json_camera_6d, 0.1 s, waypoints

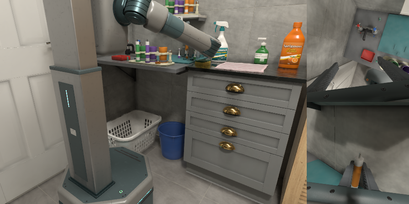R 275 -500 1596, 9 -11 99, 100 2 -9, 25. L -230 -771 1395, -20 81 56, 96 28 -7, 128. Base. Camera 1093, -1 -94 -35
{"right": {"position": [0.275, -0.500, 1.596], "rotation": [0.011, -0.993, -0.113, 0.996, 0.021, -0.087], "gripper": 0.025}, "left": {"position": [-0.230, -0.771, 1.395], "rotation": [0.211, -0.518, 0.829, 0.957, 0.284, -0.066], "gripper": 0.128}, "base": [0.000, 0.000, 0.000]}

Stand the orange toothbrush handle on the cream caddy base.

{"right": {"position": [0.268, -0.530, 1.573], "rotation": [0.010, -0.994, -0.106, 0.997, 0.019, -0.079], "gripper": 0.020}, "left": {"position": [-0.230, -0.771, 1.394], "rotation": [0.211, -0.518, 0.829, 0.957, 0.284, -0.067], "gripper": 0.128}, "base": [-0.001, 0.000, -0.001]}
